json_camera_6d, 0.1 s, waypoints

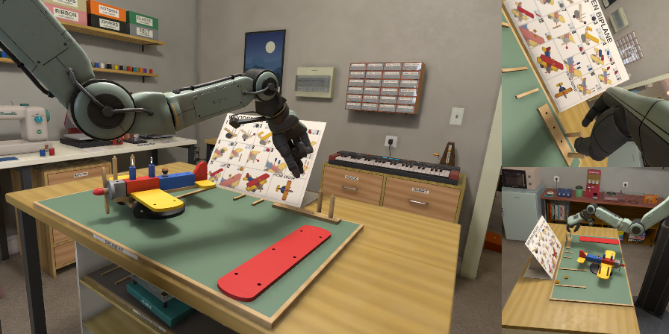R 128 7 864, 35 93 7, 37 -21 91, 13, tips 19 34 149, 21 79 150, 8 52 90, -14 48 80. Base. Camera 332, 5 -97 -22
{"arm": {"position": [0.128, 0.007, 0.864], "rotation": [-0.861, 0.289, 0.419, 0.372, -0.206, 0.905], "gripper": 0.013, "thumb": [0.019, 0.034, 0.149], "index": [0.021, 0.079, 0.150], "middle": [0.008, 0.052, 0.090], "ring": [-0.014, 0.048, 0.080]}, "base": [0.000, 0.000, 0.000]}

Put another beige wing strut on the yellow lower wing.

{"arm": {"position": [0.168, 0.016, 0.876], "rotation": [-0.862, 0.297, 0.411, 0.354, -0.226, 0.907], "gripper": 0.013, "thumb": [0.019, 0.033, 0.149], "index": [0.021, 0.079, 0.150], "middle": [0.008, 0.052, 0.089], "ring": [-0.014, 0.048, 0.080]}, "base": [0.001, 0.000, 0.000]}
